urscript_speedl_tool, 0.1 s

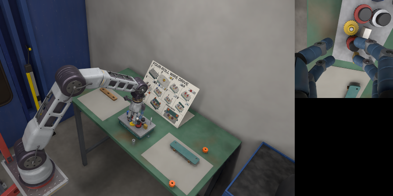R 17 1025 997, -2 100 0, 50 0 87, 34, tips 18 -25 147, 18 25 147, -18 25 147, -18 -25 147. Base. Camera 1156, 6 65 76, 100 -9 0

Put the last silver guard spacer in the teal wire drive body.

speedl(in_tool([-0.095, -0.102, 0.048, -0.01, -0.03, 1.40]), a=5)
rq_move(185)
set_thumb([0.000, 0.000, 0.000])
set_index([0.000, 0.000, 0.000])
set_middle([0.000, 0.000, 0.000])
set_ring([0.000, 0.000, 0.000])
set_base([0.000, 0.000, 0.00])
